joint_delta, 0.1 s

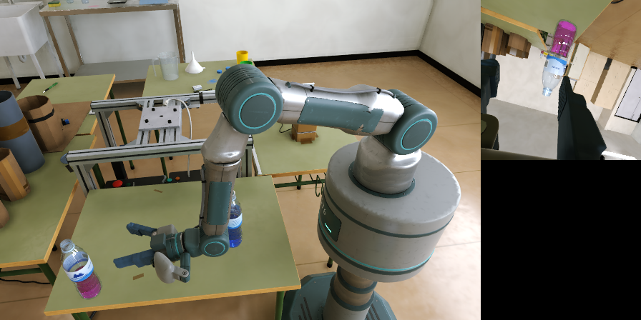R joints -11 65 107 13 -69 -4, 744 91 146, 97 -2 -23, 1 100 -3, 90. Torso joints 270. Camera 494 631 863, -9 -78 -62, -99 13 -2

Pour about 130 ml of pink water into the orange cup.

R507591427446385524500
